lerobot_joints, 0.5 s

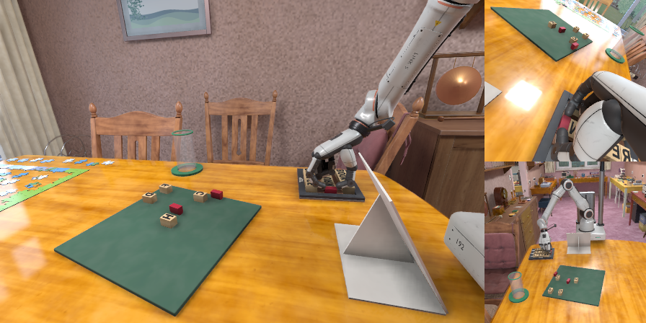R joints 67 28 118 43 53 -126, 368 -350 24, -3 18 -98, 100 6 -2, 16, tips 25 40 155, 25 90 157, 9 64 89, -14 61 79, -31 59 72. Torso joints 578. Base. Camera 471 361 376, 23 -91 -35, -97 -23 -4
{"j1.pos": 66.7, "j2.pos": 27.6, "j3.pos": 118.3, "j4.pos": 42.8, "j5.pos": 53.5, "j6.pos": -126.0, "grip.pos": 12, "thumb_x.pos": 24.7, "thumb_y.pos": 40.2, "thumb_z.pos": 155.1, "index_x.pos": 24.6, "index_y.pos": 90.3, "index_z.pos": 156.9, "middle_x.pos": 9.1, "middle_y.pos": 64.1, "middle_z.pos": 89.1, "ring_x.pos": -14.2, "ring_y.pos": 60.9, "ring_z.pos": 79.4, "little_x.pos": -31.1, "little_y.pos": 59.2, "little_z.pos": 72.3, "t1.pos": 578.2, "forward.pos": 0.0, "left.pos": 0.0, "turn_left.pos": 0.0}

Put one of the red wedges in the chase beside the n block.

{"j1.pos": 67.0, "j2.pos": 26.6, "j3.pos": 118.6, "j4.pos": 42.4, "j5.pos": 53.8, "j6.pos": -126.0, "grip.pos": 16, "thumb_x.pos": 24.7, "thumb_y.pos": 36.5, "thumb_z.pos": 155.1, "index_x.pos": 23.6, "index_y.pos": 96.4, "index_z.pos": 156.8, "middle_x.pos": 9.1, "middle_y.pos": 63.1, "middle_z.pos": 91.2, "ring_x.pos": -14.2, "ring_y.pos": 59.9, "ring_z.pos": 81.4, "little_x.pos": -31.1, "little_y.pos": 58.2, "little_z.pos": 74.3, "t1.pos": 578.2, "forward.pos": -0.2, "left.pos": 0.0, "turn_left.pos": 0.0}
